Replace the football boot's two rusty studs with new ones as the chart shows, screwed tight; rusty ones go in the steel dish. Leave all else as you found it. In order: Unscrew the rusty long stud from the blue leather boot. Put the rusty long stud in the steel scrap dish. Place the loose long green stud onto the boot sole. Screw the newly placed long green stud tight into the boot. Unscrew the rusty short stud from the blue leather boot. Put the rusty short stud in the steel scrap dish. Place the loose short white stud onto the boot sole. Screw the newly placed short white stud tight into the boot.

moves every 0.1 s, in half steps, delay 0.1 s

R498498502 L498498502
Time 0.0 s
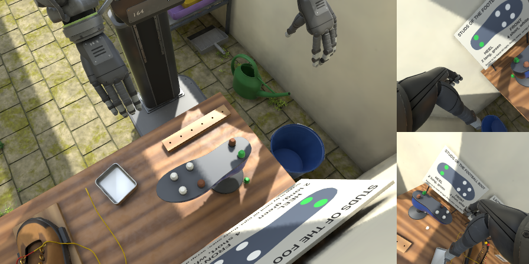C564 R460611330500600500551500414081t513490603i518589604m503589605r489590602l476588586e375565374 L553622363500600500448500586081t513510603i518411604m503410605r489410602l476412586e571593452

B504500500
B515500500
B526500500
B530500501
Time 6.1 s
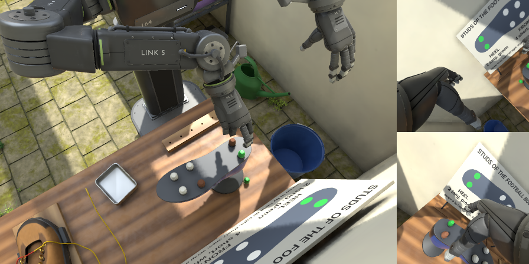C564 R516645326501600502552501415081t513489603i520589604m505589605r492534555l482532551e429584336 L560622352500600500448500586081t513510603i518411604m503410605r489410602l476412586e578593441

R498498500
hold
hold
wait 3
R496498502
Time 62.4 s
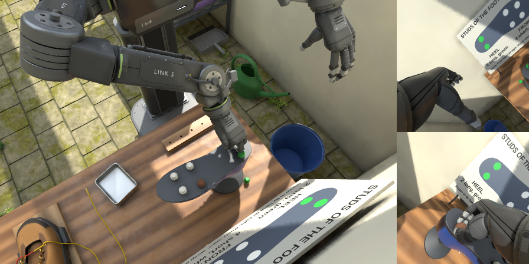C564 R515666326499600500561501421010t515528604i519551604m505551604r492534551l482533546e432588335 L560622352500600500448500586081t513510603i518411604m503410605r489410602l476412586e578593441

R500498498500386498500t497520491i499491496m500491496r500500498e451568472
R500498498500390496500t496520491r500501498l500501498e461608467
R500498496502388496500t497521491i499492497
R498498496502378498500t498525489m499489496l500501499
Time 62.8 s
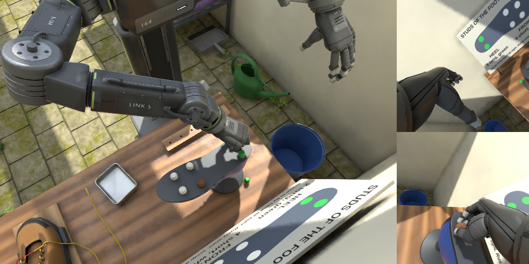C564 R515666326498600500598502481011t514528604i519551604m506552604r492534549l482534544e422599330 L560622352500600500448500586081t513510603i518411604m503410605r489410602l476412586e578593441

R500498498504370498500t499521492i499493498m499491497
R500498500504382496500t499508498i499497499m500496499
R500498500506410495500t500499500i500499500m501500500l500499500
R500498500504482496500t499498500i500500499m501501500
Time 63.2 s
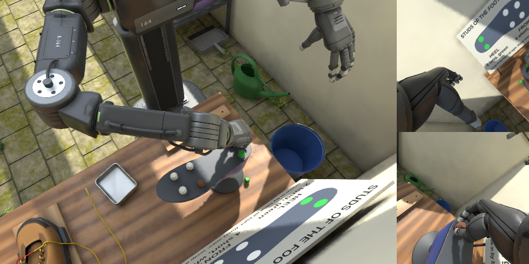C564 R515666326498600499587502549011t514528604i520552604m505552604r492535548l482535543e426616328 L560622352500600500448500586081t513510603i518411604m503410605r489410602l476412586e578593441

R500498502500556498500t499498499i500501499m500502499e462476497
R498498502498608500500
R496498502500628500500
R496496504502628496500
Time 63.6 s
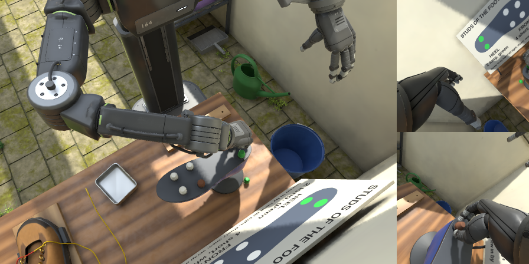C564 R515667325499600499585501552016t514525604i520554604m506554604r492535548l482534543e424614328 L560622352500600500448500586081t513510603i518411604m503410605r489410602l476412586e578594441

R498496504502622496500i499499500m500499500
R498496504500620496500t499502500i500502501m499500501r500499507l501499507e517448510
R500496504500628496500t500510498i499498500m499497500r500500506l501499505
R500496502498636496500t501518495i499494499m499493498r500500502l500500502
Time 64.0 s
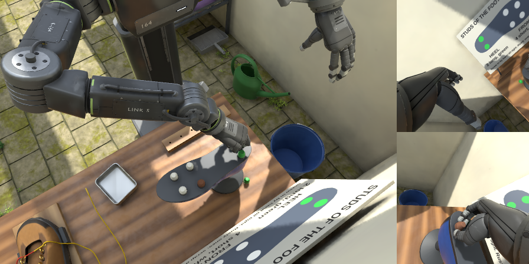C564 R515667326498600501596502472017t514525603i520555604m506554604r492534549l482533544e421600330 L560622352500600500448500586081t513510603i518411604m503410605r489410602l476412586e578593441

R502496500498640496500t499495501i500501501m500502501r500500503l500500502e590476520
R502498498498642498500t500493502i501502501r500500502e616450542
R499500494498644500500t501491502i501503501m499502500r500499502l500500501e634432564
R498498498498642502500t502508498i500497499m500495498r500500501l500500501e642432583
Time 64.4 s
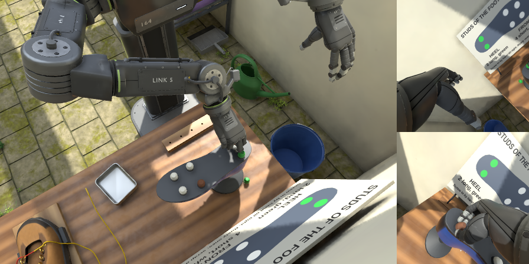C564 R515666326500600501547501412018t512525604i520555605m505555605r492534554l482533549e434596332 L560622353500600500448500586081t513510603i518411604m503410605r489410602l476412586e578593441

R496494502496642502500t502522493i499490497m500489496r500500498l500501499e639442596
R498492504496620502500t504532486i498486495m499485493l501500498e612474578
R500492502496576502500t504529487m499489495e569494548
R500494500500536500500t506528488m499489495r500500498l501500498
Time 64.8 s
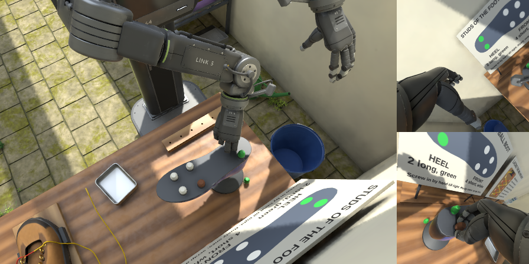C564 R515667326501600500469500405012t511527604i520551604m505551604r492534553l482533548e456586346 L560622353500600500448500586081t513510603i518411604m503410605r489410602l476412586e578593441

Ri498490496m500487494r500500498l500500498
R496494500r500500498
Rt509527488i499492497r500500498l500500498
R498494502500498502500t508525490i499493498m499489495r500500498
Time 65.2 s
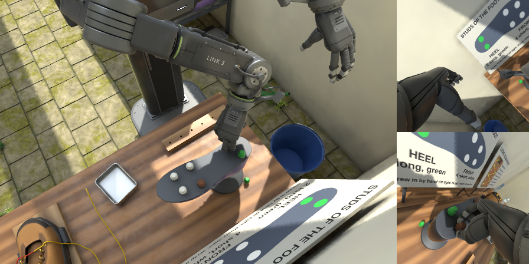C564 R515667326501600499455500411011t509527604i519550604m505551604r492534551l482533546e459586348 L560622352500600500448500586081t513510603i518411604m503410605r489410602l476412586e578593441

R498496500500480502500t508523491i499494498m499490496r500500498l500501498
R498496500502456502500t508521492r500501498
R496496500502420500500t508519493i499495498m500491496
R498496500502390500500t506517494i499496499m500493497l500501499e411500448
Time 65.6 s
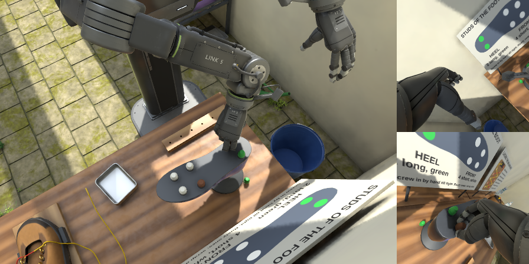C564 R515667326500600499464499407011t510527604i520551604m505551604r492534549l482534544e458585348 L560622352500600500448500586081t513510603i518411604m503410605r489410602l476412586e578593441

R498496500502370500500t504516494m500494497r499501499e388518434
R500496500502362500500m500495497
R500496500500358498500t501516494i499494498
R500496502500358498500t500520492i499492497m500494497r500501499e391538454
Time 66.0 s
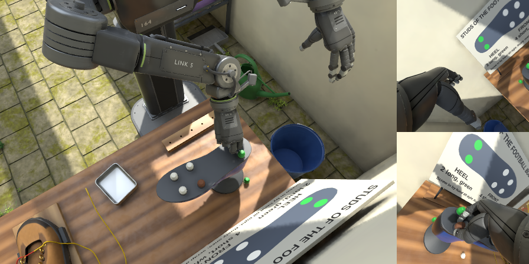C564 R515667326499600500532501405012t515526604i519552605m505550604r492535548l482535543e441586339 L560622352500600500448500586081t513510603i518411604m503410605r489410602l476412586e578593441

R500496502500368498500t500525489i499489496m500493497
R500496502500378498500t501527488i499487495m500492496
R502496502500388498500m500492496e453560474
R502496504500390498500m500491496e461604467
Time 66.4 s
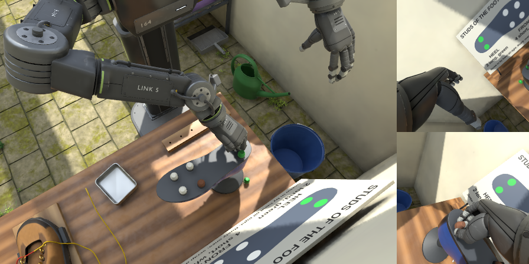C564 R515667326499600500590502457010t514528604i520553605m505549603r492536547l482535543e426591333 L560622352500600500448500586081t513510603i518411604m503410605r489410602l476412586e578593441

R500496502500388498500t502525489
R498496502502380498500t502524490i497489496m500492497
R498496502504370498500t501519493i498491497m500494497
R498496504504380496500t500508498i499496499m500497499
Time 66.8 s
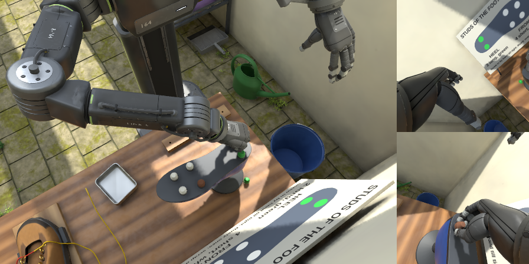C564 R515666325498600499598502521010t513528604i521552605m505549604r492536547l482535543e421608328 L560622352500600500448500586081t513510603i518411604m503410605r489410602l476412586e578593441

R499496506504404496500t500499500i501499500m500500499
R499496506502474498500t500498500i501500500m500501500
R496498504500550500500t500498500i500501500m500501500e468480497
R496498502498606500500t500499500i500502500m500502500
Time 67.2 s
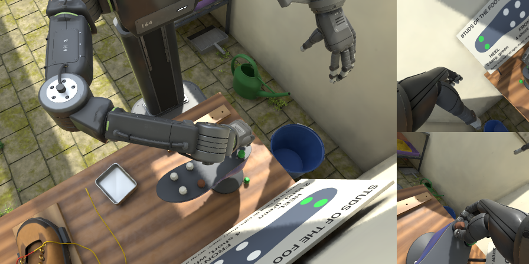C564 R516666326500600501573500569014t513525604i521553605m505550604r492536547l482535543e429618328 L560622352500600500448500586081t513510603i518411604m503410605r489410602l476412586e578593441

R496498502498628500500t500499500m500502500
R496498504500628498500e471400513
R498498504500620496500m500501499e493414515
R498498504500618496500i500499499
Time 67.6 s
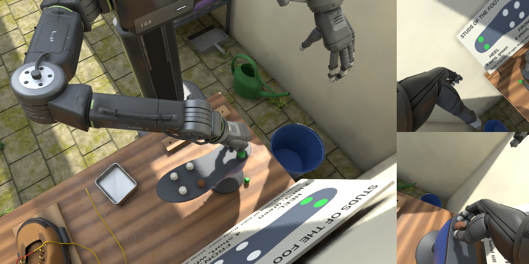C564 R515666326498600500600502509017t513524604i521555605m505553604r492536547l482535543e421607328 L560622352500600500448500586081t513510603i518411604m503410605r489410602l476412586e578593441

R498496504500624496500m499500500
R500496502498632496500i500499500
R502494500496638496500m500499500e582480519
R500496498496642498500m500499500e603470531
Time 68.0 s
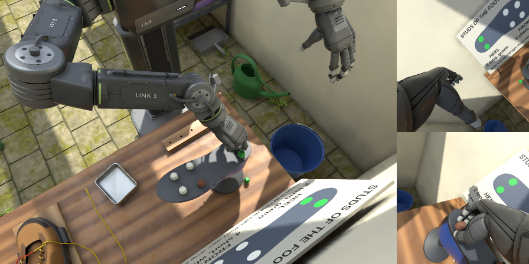C564 R515666326499600502581502441018t513524604i521554604m505554604r492536547l482535543e425598330 L560622352500600500448500586081t513510603i518411604m503410605r489410602l476412586e578593441

R497500494496644500500e623454551
R496500496498642500500t500504500i499497500m499501500r500498509l500498507e635440572
R496496500496640502500t500505499i499498500m499500500r500498508e641440592
R498492504494620503500t502515496i498494499m500495499r500499505l500499504e616458586
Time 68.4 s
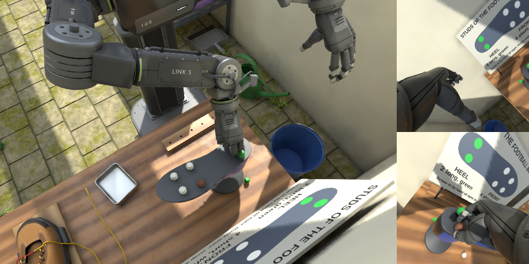C564 R515667326500600502511502401018t512523605i521554605m505554604r492535548l482534544e444591337 L560622352500600500448500586081t513510603i518411604m503410605r489410602l476412586e578593441

R500492504494558501500t503525490i498491496m500490496r500501498l500501499e565474554
R500494500496488500500t504527488i498488495m500489495r500500498l501501498e506478518
R496496496500424500500i498486494m499489495r500500498l501501498
R496496496500386500500t506525489i497485495m499487495r500500498l501501498e407506444
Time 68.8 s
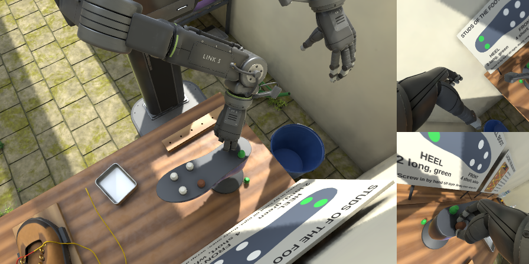C564 R515667326500600500468500405011t510529603i520552605m505552604r492534552l482534547e457585347 L560622353500600500448500586081t513510603i518411604m503410605r489410602l476412586e578593441

R498496498500366498500t506526488i497486495m500489496
R498496498500360498500m500491496r500500498l500500498
R498496500500358498500t504525489i498487495m501493496r500500498l500500498
R500496500500360498500t503522491i499490496m500495497e396540457
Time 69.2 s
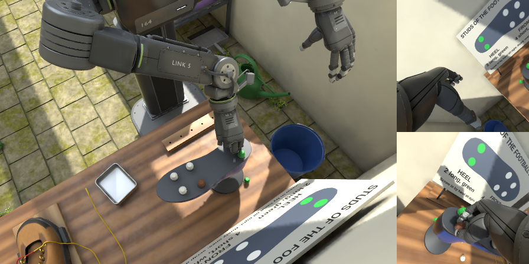C564 R515666326499600501538501407010t512528604i519551605m505549604r492534550l482534545e440585339 L560622352500600500448500586081t513510603i518411604m503410605r489410602l476412586e578593441

R498496500500368498500t502518493i499492497m501496498r500501498l500500498e410552462
R500496500500376496500t502516495m500497499l500501499
R502496502500384496500t501514495e447586467
R502496502500386496500t501515494i498489496m500495498r499501499e465616467
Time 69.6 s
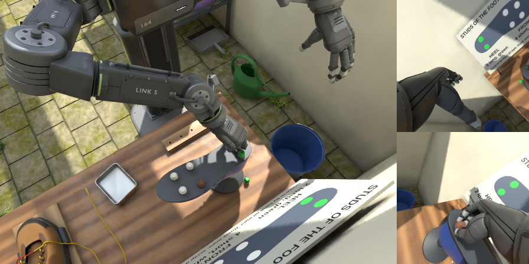C564 R515666326498600501592502461011t513528604i520553605m505551604r492535548l482534543e425593332 L560622352500600500448500586081t513510603i518411604m503410605r489410602l476412586e578593441

R500496500500384496500t501516494i498491497
R498496500502376496500t502517494
R498496502504374496500t501512496i499494498m500497499
R498496504504388496500t500502499i500498499m500499499
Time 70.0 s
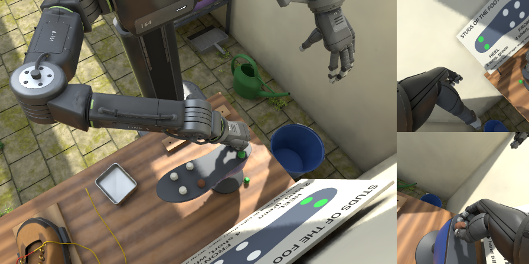C564 R515666326498600499596502528011t513528604i520552605m505550604r491536547l482535543e422611328 L560622352500600500448500586081t513510603i518411604m503410605r489410602l476412586e578593441

R498496504504428498500t499499500i500499500m500501500
R498498504500504500500t499498500i500501500m500501500e502498500
R498498502498574500500t499498500i500502500m500502500e453466496
R496498502498618500500t500498500m500502500
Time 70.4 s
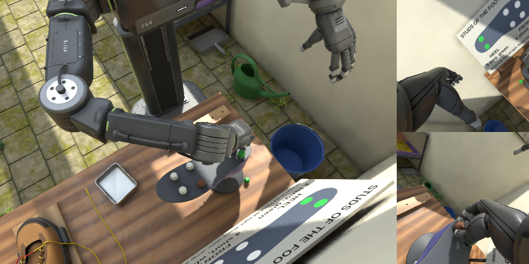C564 R516666326500600501574500567014t513526604i520553605m505552604r491536547l482535543e429618328 L560622352500600500448500586081t513510603i518411604m503410605r489410602l476412586e578593441

R496498502500630498500
R498496504502628496500t500498500r500500501l500499501e481404514
R498498504502622496500t500499500e501424514
R499498506500622498500
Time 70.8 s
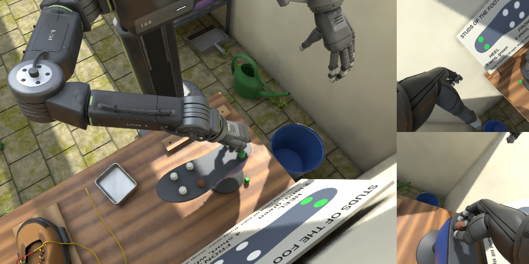C564 R515666325498600500600502502018t512524604i520555605m505553604r491536547l482535543e420606328 L560622352500600500448500586081t513510603i518411604m503410605r489410602l476412586e578593441

R500496504498630498500m500501501r500500501l501498502
R502496500496636498500m500501501r501497503l501498502
R502494500496640496500m500501501l501499502e595474523
R498498496496642498500r500498503e619450545
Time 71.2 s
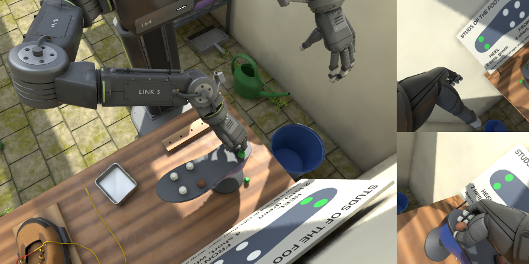C564 R515666326498600502581502441019t512523604i520555605m505554605r491536549l482533545e426598330 L560622352500600500448500586081t513510603i518411604m503410605r489410602l476412586e578593441

R497500494498642500500t500501500m500499499r500500505l500500504e635434568
R498498498496642502500i499499500l500500504e643432587
R498494502496640502500t501509498i499496499m500496498r500501502l500500502e633456588
R498492504496606502500t502519494i498491498m499491497r500501498l500501499e599480569
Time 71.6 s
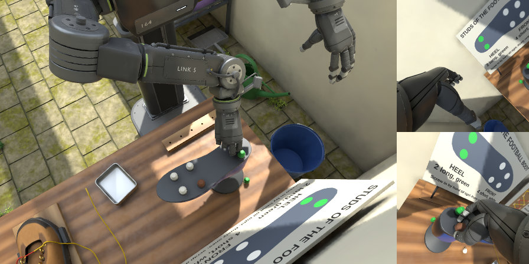C564 R515667326501600502500502400019t512523604i520555605m505554605r492533554l482532549e447589340 L560622352500600500448500586081t513510603i518411604m503410605r489410602l476412586e578593441

R498494502496562502500t504528489i498487496m499488495r500500497l501500498e556496541
Rt504526489m500489495l501500498
R496496498i499487495m500487494r500500498l501500498
Rt505526488r500500498l500500498
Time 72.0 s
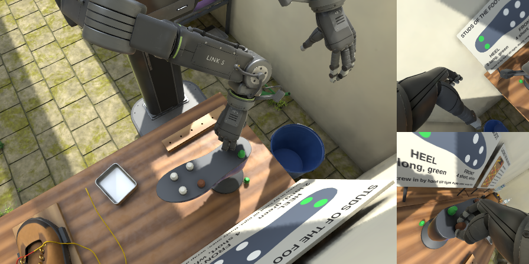C564 R516666326500600500456500410011t511528604i519551605m505551604r492534553l482533548e459586348 L560622353500600500448500586081t513510603i518411604m503410605r489410602l476412586e578593441

Ri498489496m499488495r500500498
R498496500500492500500t504526488i498490496m499489495r500500498l500500498
R498496500500472500500t504524490i498491497r500500498
R496496498500444500500t504522491m500490496r500501498l500501498
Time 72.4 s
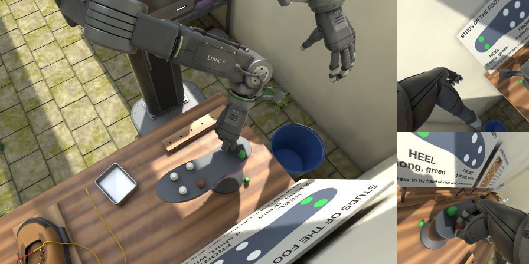C564 R515666326500600500455500411011t512528604i520551605m505551604r492533550l482533545e459586349 L560622352500600500448500586081t513510603i518411604m503410605r489410602l476412586e578593441

R496496498500410500500t503520492i498492497m500491496
R496498500502382500500t502519493i498493497m500493497e404508440
R498498500502366500500t501517494i499494498m500494497r499501499l500501499
R498498498500360498500t501515495i499494498
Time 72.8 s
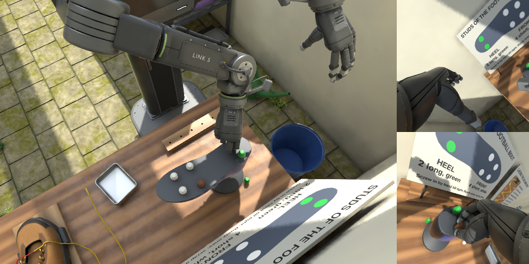C564 R515666326500600500498500400011t513527604i519551605m505550604r492534548l482534544e450584344 L560622353500600500448500586081t513510603i518411604m503410605r489410602l476412586e578593441

R498496500500358498500t501516494i499493498e383532448
R498496502500360498500t501519493r500501499e394544456
R498498502500370498500t500520492i499492497m500493497
R498498500500380498500t501522491i499490496m500492496
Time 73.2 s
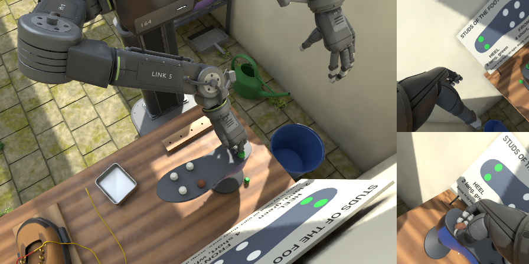C564 R515666326499600501564501423011t514527604i519551605m505550604r491535548l482535543e431589335 L560622352500600500448500586081t513510603i518411604m503410605r489410602l476412586e578593441

R500498500500386496500t500522490i498488495m500490495e453572472
R500496500500388496500e461616465
R500496500502386496500t501524490
R498496498502376496500t501526489m500489495
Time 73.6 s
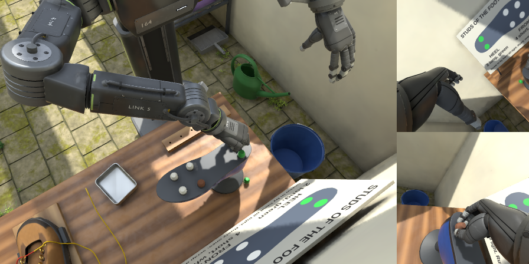C564 R515666326498600500599502484011t513528604i520551604m505550604r492536547l482535543e421600330 L560622352500600500448500586081t513510603i518411604m503410605r489410602l476412586e578593441

R498496500504372496500t501519493i499492497m500492497
R498496502504386496500t499505498i500497499m500498499
R498498504504422496500t499498500i500499500m499500500
R498498504500496498500t499498500i499500500m500501500e504500502 Le500502496
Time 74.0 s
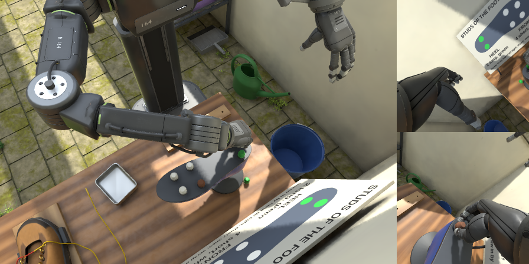C564 R515666326499600500581501559011t514528604i520553605m505551605r492536547l482535543e427616328 L560622352500600500448500586081t513510603i518411604m503410605r489410602l476412586e578593441

R498498502498568500500t499498500i499501500m500502500e459470496
R496498500498614502500t499499500
R496498502500630500500i500501499m500501499e452414506
R498496504502628496500
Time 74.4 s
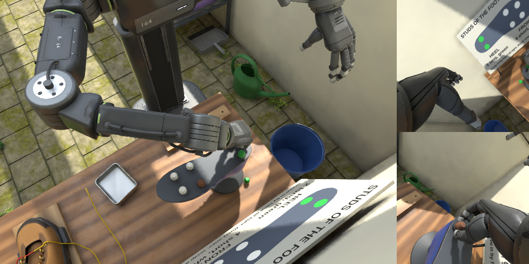C564 R515666325498600499591502541016t513525604i519554605m505553605r492536547l482535543e423613327 L560622352500600500448500586081t513510603i518411604m503410605r489410602l476412586e578593441

R498496504502622496500e501420516
R498496504500622496500
R500496504498628496500
R500496502496636496500
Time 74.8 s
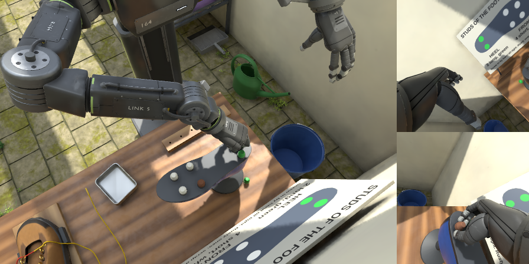C564 R515666326498600501595502469017t513524604i519555604m505553604r492536547l482535543e421599330 L560622352500600500448500586081t513510603i518411604m503410605r489410602l476412586e578593441

R502496500496640496500e592480522
R500498498498642498500i500499500e614462540
R498500496498642500500i500501501m499501501r500499502l500499502e630446560
R498498500498642502500t500503500i501499501m500502501r500498509l501498507e640440582
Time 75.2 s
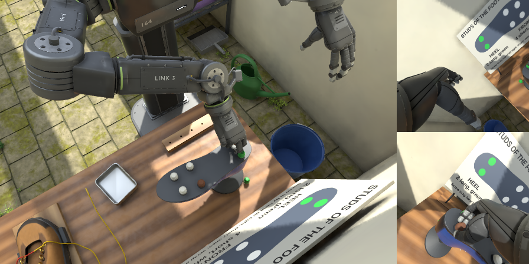C564 R515666326500600501543501410017t513524604i519555604m505554604r492536547l482535543e435595333 L560622353500600500448500586081t513510603i518411604m503410605r489410602l476412586e578593441

R498496502496640502500t500499500i501498501r500498508e637448594
R498494504496598502500i501497500e597466573
R500494504498530500500t501502500i500501500m500499500l500500502
R498496500500458500500t501514496i499496498m500494498r500500499l500500499
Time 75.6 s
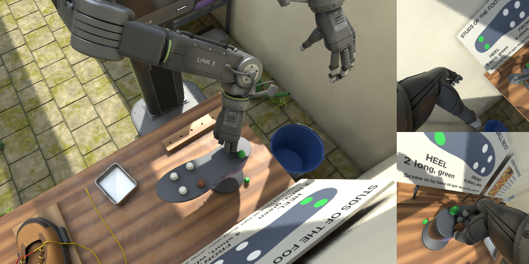C564 R515666326500600500468500405019t512523604i520553605m505556605r492533555l482533549e456586346 L560622353500600500448500586081t513510603i518411604m503410605r489410602l476412586e578593441

R494498499500406500500t502524492i498491497m500489496r500500497l500500498e432492464
R494498501500376500500t500499501i500499501m500499501r500500501l500500501e398514439
R496498500500364500500t499505499i500502501m500500501r500500501l500500501
R496498500500360500500t498515495i499497499m500495498r500501500l500501500
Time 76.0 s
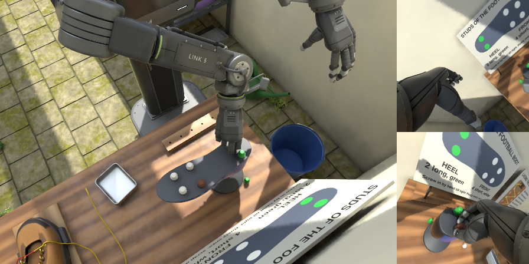C564 R516666326500600500506500400012t515527604i519550604m505552604r492533554l482533548e448584343 L560622353500600500448500586081t513510603i518411604m503410605r489410602l476412586e578593441

R496498500500358498500t500527488i498490495m499489494r500500497l501500498
R496498500500364498500t501527487i499489495m499489494l501500498e402546459
R496498500500374498500t501527487i499488495m499488494r500500498l501500498e420554465
R498498498500382498500t500525489i498487496r500500498l500500498
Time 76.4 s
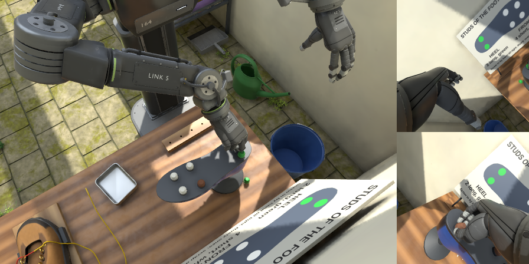C564 R515666326499600501571501429011t515528604i519552604m505551604r492534553l482533548e429589334 L560622352500600500448500586081t513510603i518411604m503410605r489410602l476412586e578593441

R500496498500386496500t499524489r500500498l500500498e455600466
R500496498502386496500t498524489i498487495r500500498l500500498e471622469
R500498496502380496500
R500498498504370496500t497521491i499489496m501490496r500500498
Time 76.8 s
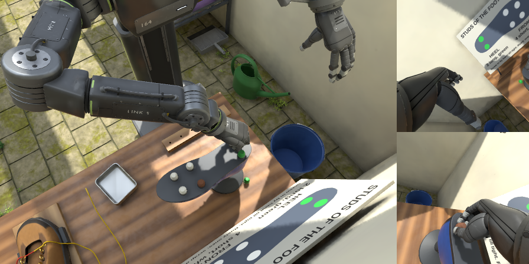C564 R515666326498600499600502500009t517529604i519551605m503550604r492533551l482533546e421603329 L560622352500600500448500586081t513510603i518411604m503410605r489410602l476412586e578593441

R500496500504378496500t498510496i498495498m501495498r500500499
R500496500504398496500t500499500i499500500m499500500r500500501l500500501
R500496502504458498500t500499500i499501500m499501500
R498498502502534498500t499499500i499501500m499502500e476484498
